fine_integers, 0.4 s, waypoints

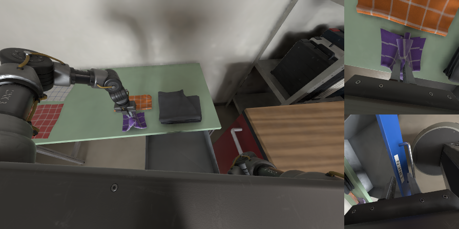R 96 -77 830, 43 7 -90, -89 -12 -44, 32. L 511 292 886, 0 0 -100, 14 -99 0, 8. Base. Head 3 58. Camera 119 4 1547, 53 3 -85, 5 -100 0
9648,-7689,83043,-20861,18142,-4050,3181,51095,29194,88629,-31326,-2213,-20,847,0,0,0,513,10120

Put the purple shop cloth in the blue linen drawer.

9637,-7690,83051,-20861,18140,-4050,3181,51131,29133,86437,-31357,-2210,-4,512,-8,0,5,485,10116
